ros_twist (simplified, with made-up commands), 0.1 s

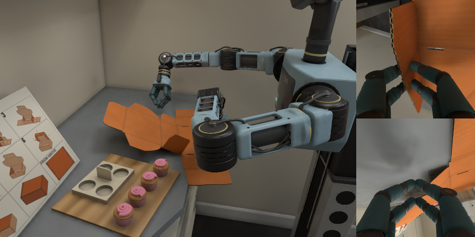R 581 -313 918, 3 69 -73, -96 21 17, 0, tips 19 -7 130, 19 6 130, -19 6 130, -19 -7 130. L 298 -56 921, -22 -45 -87, 95 10 -29, 0, tips 18 -3 128, 19 -15 129, -19 -15 129, -19 -3 128. Base. Camera 333 898 1463, 11 -89 -45, -99 -14 3

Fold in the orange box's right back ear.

right_twist: {linear: {x: -0.022, y: 0.082, z: -0.064}, angular: {x: 0.01, y: -0.03, z: 0.05}}
right_gripper: {position: 0.001}
right_thumb: {thumb_x: 0.000, thumb_y: 0.000, thumb_z: 0.000}
right_index: {index_x: 0.000, index_y: 0.000, index_z: 0.000}
right_middle: {middle_x: 0.000, middle_y: 0.000, middle_z: 0.000}
right_ring: {ring_x: 0.000, ring_y: 0.000, ring_z: 0.000}
left_twist: {linear: {x: 0.000, y: 0.000, z: 0.000}, angular: {x: 0.00, y: 0.00, z: 0.00}}
left_gripper: {position: 0.000}
left_thumb: {thumb_x: 0.000, thumb_y: 0.000, thumb_z: 0.000}
left_index: {index_x: 0.000, index_y: 0.000, index_z: 0.000}
left_middle: {middle_x: 0.000, middle_y: 0.000, middle_z: 0.000}
left_ring: {ring_x: 0.000, ring_y: 0.000, ring_z: 0.000}
cmd_vel: {linear: {x: 0.000, y: 0.000}, angular: {z: 0.00}}
